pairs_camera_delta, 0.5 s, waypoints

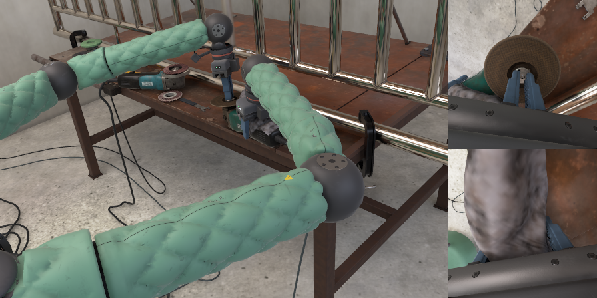R 97 -56 1322, 4 71 70, 89 -35 30, 64. L 16 -170 1418, 16 90 41, 28 -44 85, 10. Camera 678, -11 -85 -51

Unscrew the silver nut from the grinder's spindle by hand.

R: position x=+0 y=-3 z=-1 rotation rx=+0.2 ry=+0.3 rz=+0.1 grip=-10 | L: position x=-1 y=-4 z=-2 rotation rx=+3.0 ry=+17.2 rz=+7.8 grip=+23
